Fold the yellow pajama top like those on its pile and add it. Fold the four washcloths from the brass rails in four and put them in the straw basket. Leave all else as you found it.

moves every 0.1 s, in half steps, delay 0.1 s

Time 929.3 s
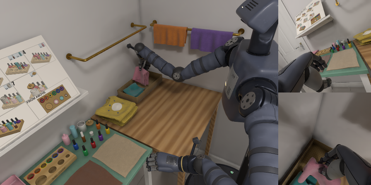C535 R492678573475597501558514580004t516532625i527549625m504552627r487547621l472549610e549655504 L504694381456584532586550488033t515478624i521429625m504429625r488428622l472426609e562629293

hold
hold
hold
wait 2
R505496493502496500500
R510490486502492500500
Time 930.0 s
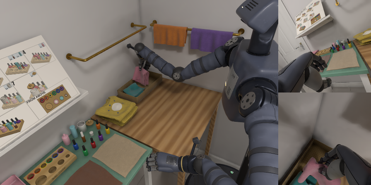C535 R492678573475597501558514580004t516532625i527549625m504552627r487547621l472549610e549655504 L504694381456584532586550488033t515478624i521429625m504429625r488428622l472426609e562629293

R516486475504486497500
R521484470504482497500
R526482463506478497500
R528484461505476495500
R529490458505474495500
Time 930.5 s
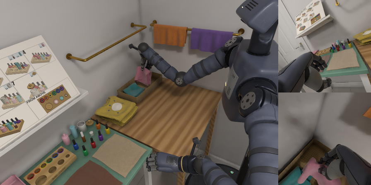C535 R497674566476597502547510588004t517532625i527549625m504552627r487547621l472549610e553663499 L504694381456584532586550488033t515478624i521429625m504429625r488428622l472426609e562629293

R529496458505474495500i492486494
R527500455507472495500
R524500453507472495500
R526500453505472495500
R526502451505472495500
